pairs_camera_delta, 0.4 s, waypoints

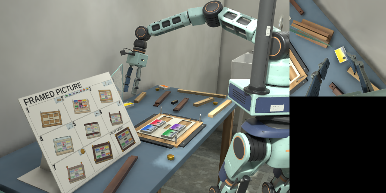R -73 -37 1586, -23 97 6, -59 -19 78, 63. Base. Camera 516, 2 -96 -29

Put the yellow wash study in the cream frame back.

position x=-12 y=+16 z=+22 rotation rx=+2.1 ry=-9.5 rz=+0.7 | base forward=+0 left=+0 turn_left=+0.0
